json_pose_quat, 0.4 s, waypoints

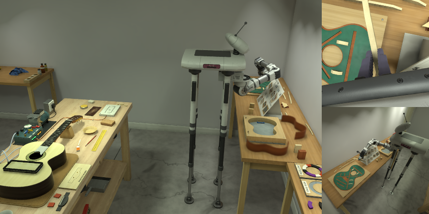R 532 560 181, 44 11 -89, 40 -91 9, 12. Base. Camera -15 -2491 1256, -16 89 -43, 99 17 -1
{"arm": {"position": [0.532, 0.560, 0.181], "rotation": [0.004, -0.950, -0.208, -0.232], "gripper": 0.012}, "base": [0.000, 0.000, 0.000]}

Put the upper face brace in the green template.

{"arm": {"position": [0.498, 0.636, 0.087], "rotation": [0.004, -0.971, -0.050, -0.235], "gripper": 0.000}}
